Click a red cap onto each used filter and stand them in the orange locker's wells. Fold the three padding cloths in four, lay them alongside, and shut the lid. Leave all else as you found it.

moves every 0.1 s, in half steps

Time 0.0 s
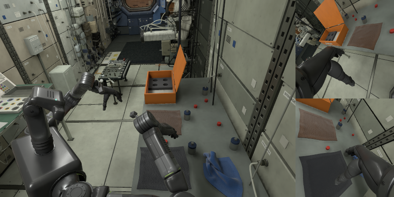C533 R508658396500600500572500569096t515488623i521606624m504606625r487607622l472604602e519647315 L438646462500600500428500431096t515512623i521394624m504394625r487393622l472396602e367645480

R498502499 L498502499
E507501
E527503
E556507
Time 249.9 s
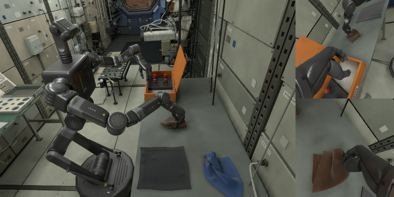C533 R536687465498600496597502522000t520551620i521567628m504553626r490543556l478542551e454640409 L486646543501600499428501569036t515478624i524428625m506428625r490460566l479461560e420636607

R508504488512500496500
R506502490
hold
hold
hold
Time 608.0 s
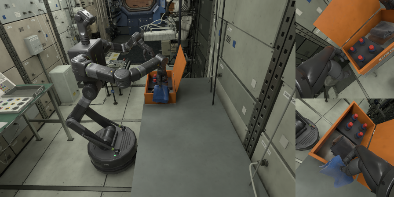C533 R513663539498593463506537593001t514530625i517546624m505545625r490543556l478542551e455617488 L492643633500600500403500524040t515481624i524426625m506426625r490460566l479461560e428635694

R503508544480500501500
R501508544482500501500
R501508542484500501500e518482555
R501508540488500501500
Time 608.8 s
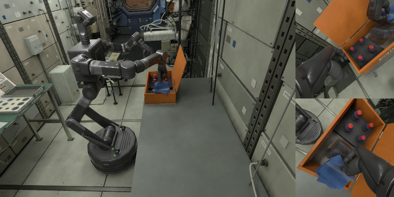C533 R514665556497583445505555583001t515530625i518546624m505545624r490543556l478542551e461613510 L492643633500600500403500524040t515481624i524426625m506426625r490460566l479461560e428635693

R501508540490500501500
R501510540492500499500
R501510540492500499500
R500512538494500500500
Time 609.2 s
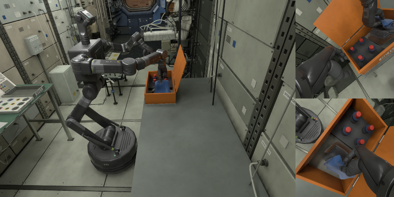C533 R515667564496580440505560580001t515530625i518546624m505545624r490543556l478542551e462613522 L492643633500600500403500524040t515481624i524426625m506426625r490460566l479461560e428636693

R500512538494500500500
R500512536494500500500
R498512532
R498510524498500498500
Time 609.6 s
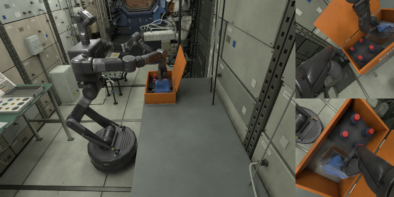C533 R515669571496577437505563577001t515530625i518546624m505545624r490543556l478542551e460613534 L492643633500600500403500524040t515481624i524426625m506426625r490460566l479461560e428636693

R499506516498500498500
R499504508
hold
hold
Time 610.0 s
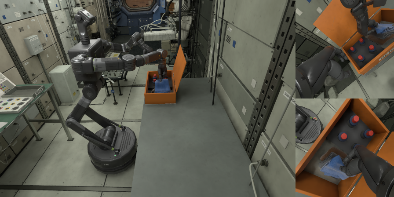C533 R515670574496577436505564577001t515530625i518546624m505545624r490543556l478542551e459613538 L492643633500600500403500524040t515481624i524426625m506426625r490460566l479461560e428636693

hold
hold
R498500498
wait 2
R496502502
R494506506
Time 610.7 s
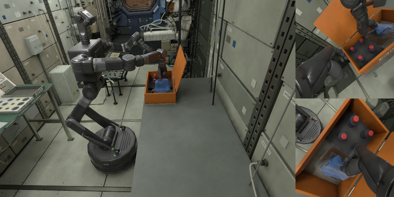C533 R515670574496577436505564577001t515530625i518546624m505545624r490543556l478542551e459613538 L492643633500600500403500524040t515481624i524426625m506426625r490460566l479461560e428636693

R491510511500500502500
R489512513
R491514513502500500500
R493514508504500500500
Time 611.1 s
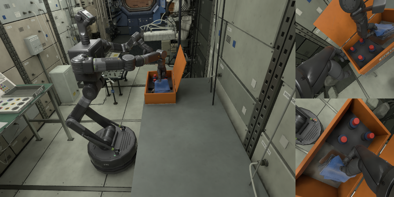C533 R514672577496577437505564577001t515530625i518546624m505545624r490543556l478542551e458614541 L492643633500600500403500524040t515481624i524426625m506426625r490460566l479461560e428636693

R492514504504500500500
R494512502504500500500
hold
hold
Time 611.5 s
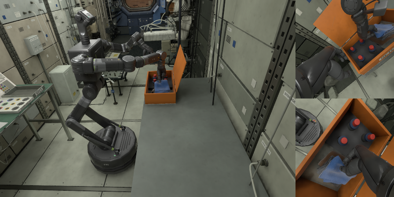C533 R514674578496578438505562578001t515530625i518546624m505545624r490543556l478542551e459615540 L492643633500600500403500524040t515481624i524426625m506426625r490460566l479461560e428636693

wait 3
R496502498
hold
hold
R496500496
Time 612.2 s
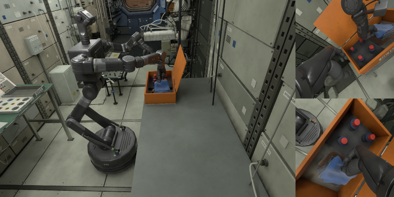C533 R513674578496578438505562578001t515530625i518546624m505545624r490543556l478542551e459616539 L492643633500600500403500524040t515481624i524426625m506426625r490460566l479461560e428636693

hold
hold
Rm500492495
Rt502519494i504495498m501500498r500499502l500499501
Rt501505498i505508501m502515501r500499504l501498505
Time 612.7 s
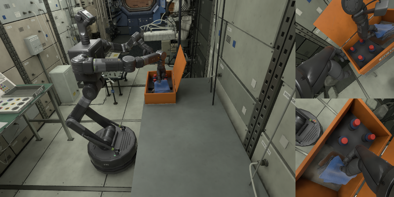C533 R513674578496578438505562578002t515530625i519547624m505546624r490542556l478542551e459616539 L492643633500600500403500524040t515481624i524426625m506426625r490460566l479461560e428636693

Rt500494499i504520502m501523501r500498508l500499506
Rt499491500i502524501m500523501r500499505l501498507
Rt499490500i501520499
Rt500496500i501508499m500505500r500500502
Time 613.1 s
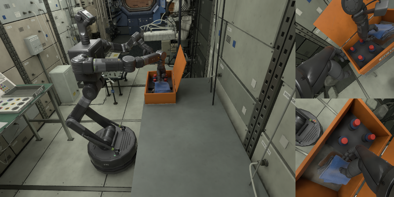C533 R513674578496578438505562578032t515524624i524570625m506571625r490541563l479539558e459616539 L492643633500600500403500524040t515481624i524426625m506426625r490460566l479461560e428636693

Ri500501500l500500501
Rr500500502
Rr500500502
hold
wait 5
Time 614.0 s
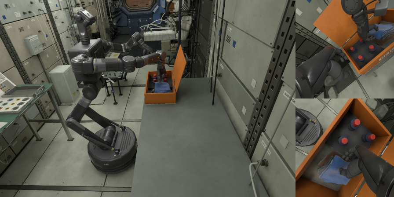C533 R513674578496578438505562578034t515523624i524571625m506571625r490540566l478539559e459616539 L492643633500600500403500524040t515481624i524426625m506426625r490460566l479461560e428636693

R498494502504500500500
R499486508506500500500
R501474512508500497500
R499466514512500497500
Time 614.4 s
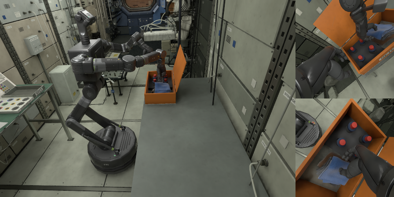C533 R514670580496581441505559581034t515523624i524571625m506571625r490540566l478539559e459615538 L492643633500600500403500524040t515481624i524426625m506426625r490460566l479461560e428636693

R499458508518502497500e512476467
R500454500522504499500e511474451
R497450490526506498500e512478433
R495452482528506498500
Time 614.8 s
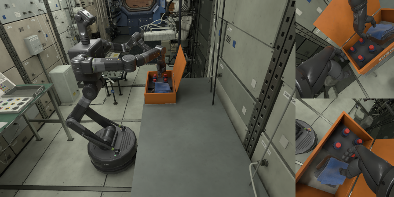C533 R514661581496589455508545589034t515523624i524571625m506571625r490540566l478539559e461611529 L492643633500600500403500524040t515481624i524426625m506426625r490460566l479461560e428636693

R494454474528510496500
R494462468526514496500
R492466464524518496500
R491470460522520497500
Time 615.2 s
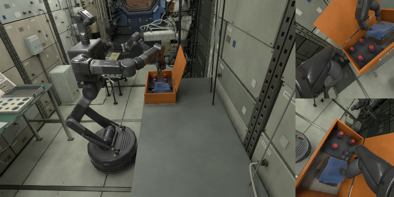C533 R513654575495596471518529594034t515523624i524571625m506571625r490540566l478539559e462611512 L492643633500600500403500524040t515481624i524426625m506426625r490460566l479461560e428635693

R491472460520520497500
R492476462518518497500
R492480470514514497500
R495486478510510499500
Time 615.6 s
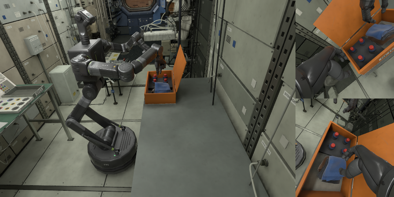C533 R511649569495598482530518594034t515523624i524571625m506571625r490540566l478539559e459613498 L492643633500600500403500524040t515481624i524426625m506426625r490460566l479461560e428635693

R497494486504506500500
hold
R498500498
hold
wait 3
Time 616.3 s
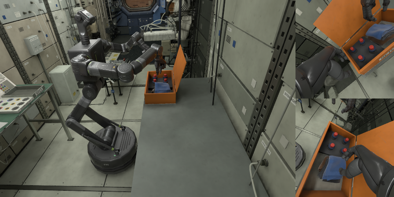C533 R511648569495598483531517593034t515523624i524571625m506571625r490540566l478539559e459613496 L492643633500600500403500524040t515481624i524426625m506426625r490460566l479461560e428635693

R495502486502504498500 L506492494500500498500
R494502474504508498500 L517480491500498498500
R491504456506514496500e483502449 L531466484500496496500
R488504445506516496500 L539456479500496494500
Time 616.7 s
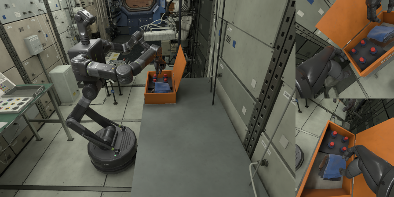C533 R511649565496599486536515592034t515523624i524571625m506571625r490540566l478539559e457614491 L496640632502600499403502522040t515481624i524426625m506426625r490460566l479461560e432635691

R486504433506520496500 L547448475499496492500
R483504427508522494500 L550442475499496492500
R483504427508524494500 L554440472499496492500
R483504427508524494500 L554440472499494492500
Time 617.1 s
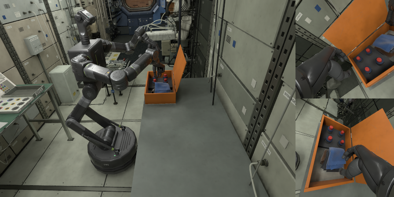C533 R508649551498600491550509586034t515523624i524571625m506571625r490540566l478539559e450616476 L506629627506600499402506520040t515481624i524426625m506426625r490460566l479461560e443631683

R485504425508524494500 L554440472497494490500
R485504425508524494500 L554440474497494490500
R483504427508524494500e446500437 L558444474499496490500
R483504427508524494500 L562450474499496492500
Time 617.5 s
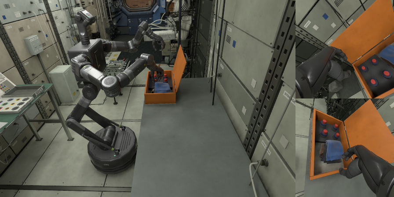C533 R506650537502600496564502577034t515523624i524571625m506571625r490540566l478539559e439618463 L518617621512599498402512516040t515481624i524426625m506426625r490460566l479461560e453624674

R483504425506524494500 L568460474499494492500
R483506427506524494500 L574470473500494494500
R483504429508524494500 L577476475500494494500
R483504427508524494500 L579478475500494494500
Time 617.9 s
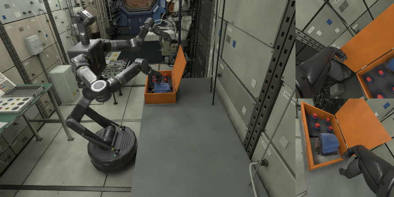C533 R503650522506600500576495565034t515523624i524571625m506571625r490540566l478539559e427618453 L533610616515599498402515512040t515481624i524426625m506426625r490460566l479461560e461617664

R483504427508524494500 L577478475500494494500
R483504429508524494500 L579478475500496494500
R483504429508524494500 L579478475499494492500
R485504429506524494500 L579482475499494492500
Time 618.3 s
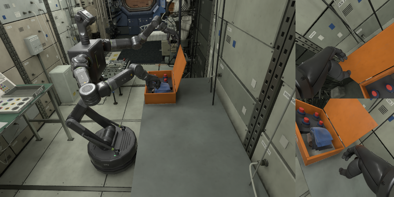C533 R500651508511599504585488551034t515523624i524571625m506571625r490540566l478539559e414618445 L549605611518598499402518509040t515481624i524426625m506426625r490460566l479461560e466610652

R486504433506522494500 L573494479
R486504443506520496500 L561510486500498496500
R489502457504516496500 L544524493
R492502468504512496500 L526528500
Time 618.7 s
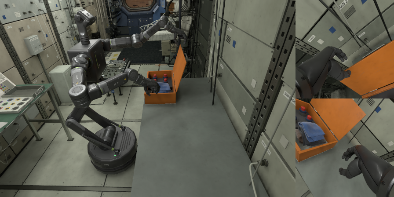C533 R498651496515599506591483538034t515523624i524571625m506571625r490540566l478539559e404616441 L562606607520598499402520507040t515481624i524426625m506426625r490460566l479461560e468603642

R493502484502506498500 L510522503
L502512504
R498500502
hold
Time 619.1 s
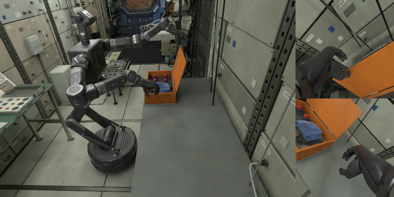C533 R498651494516598507592482536034t515523624i524571625m506571625r490540566l478539559e401615440 L563608607521598499402521507040t515481624i524426625m506426625r490460566l479461560e468605641

hold
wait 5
R498500506 L496502506
L497502508
R498500506
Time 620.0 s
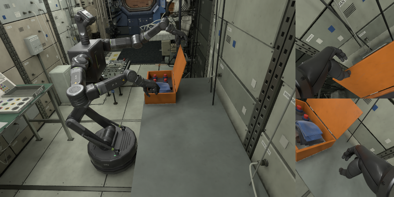C533 R498651494516598507592482536034t515523624i524571625m506571625r490540566l478539559e402615440 L563608608521598499402521507040t515481624i524426625m506426625r490460566l479461560e468605642

hold
hold
hold
L496510502
L492522503
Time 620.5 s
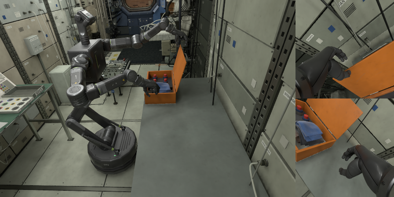C533 R498651494516598507592482536034t515523624i524571625m506571625r490540566l478539559e402615440 L563609608521598499402521507040t515481624i524426625m506426625r490460566l479461560e468605642

L488536503498498500500
L486542503
L488538505
L490530503
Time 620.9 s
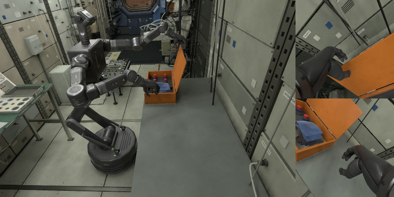C533 R498651494516598507592482536034t515523624i524571625m506571625r490540566l478539559e402615440 L561616608521598498402521506040t515481624i524426625m506426625r490460566l479461560e467612645

Le497506510
L496508502
hold
hold
Lt500498500i500502500m500503500
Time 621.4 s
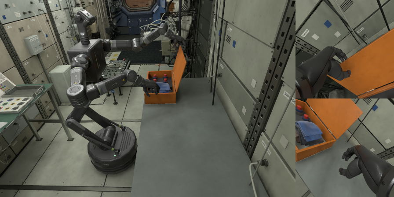C533 R498651494516598507592482536034t515523624i524571625m506571625r490540566l478539559e402615440 L561618608521598498402521506040t515481624i524426625m506426625r490460566l479461560e467613646

Lt500492500i500508500m500508500
Lt500499500i500500501m500501500
Lt500494499i500502500m500502499r500500499l500500499
Lt500498500i500503500m500504500r500500501l500501500
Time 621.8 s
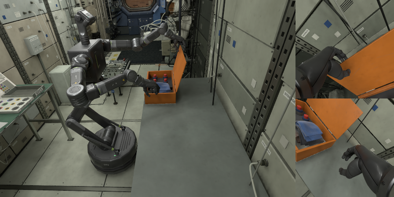C533 R498651494516598507592482536034t515523624i524571625m506571625r490540566l478539559e402615440 L561618608521598498402521506031t515475624i524430626m506430625r490460565l479461559e467613646

Lt500497500i500506499m500504500l500501500
Lt500498501i500505500m500504501r500500501l500500501
Lt500497500i500503500m500503500l500499500
Lt500499500i500499500m500501500
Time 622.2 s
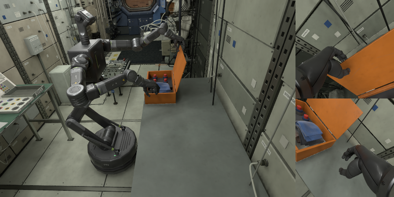C533 R498651494516598507592482536034t515523624i524571625m506571625r490540566l478539559e402615440 L561618608521598498402521506022t515472624i524435625m506436625r490460567l479461560e467613646

Lt500496499i500502499m500503499r500500499l500500499
Lt500499500i500501500m500501500
L494500502500500498500t500498500m500501500
L488500505500500496500t500495499i500502500m500503499r500499498l500500498
L486500505t499500500i500501500m500499500r500500501l500500501
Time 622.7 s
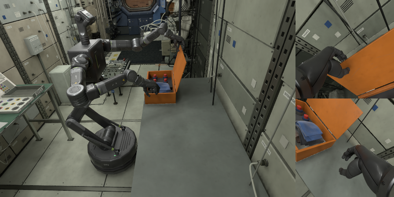C533 R498651494516598507592482536034t515523624i524571625m506571625r490540566l478539559e402615440 L560618608522598498403522506017t515469624i524437625m506437625r490460565l478461559e467614647

L484500505500500498500r500500501
L484500503500500498500t500502501
L484498503500500496500i500499500
L484498505
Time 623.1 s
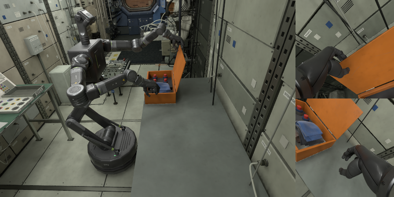C533 R498651494516598507592482536034t515523624i524571625m506571625r490540566l478539559e402615440 L558617608524597499403524506019t515470624i524436625m506436625r490460566l478461560e466616649

L484498505500500496500m500501500
L484498503i500501500
L484498503
L486498503500500498500i500502500
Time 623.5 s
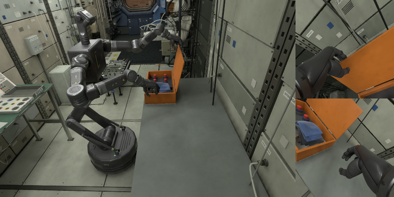C533 R498651494516598507592482536034t515523624i524571625m506571625r490540566l478539559e402615440 L555617608526597499403526506020t515470624i524435626m506435625r490460566l478461560e465618651

L484500503500500496500
L484500503500500496500m500502500
L484500503
L484500503500500498500
